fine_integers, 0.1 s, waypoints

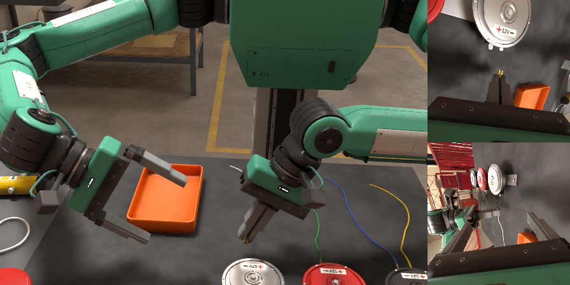R 603 -242 967, 1 86 -51, 15 -50 -85, 104. L 567 -109 897, 12 -45 -88, -1 -89 46, 2. Camera 1136 -128 1399, -86 -6 -51, -7 100 1
60332,-24246,96708,-20968,-1470,-1049,10446,56654,-10902,89735,26637,305,1632,224

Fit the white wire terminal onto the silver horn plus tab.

60463,-26267,97708,-20621,-1744,-1260,10446,56820,-10514,89535,27438,219,1757,0
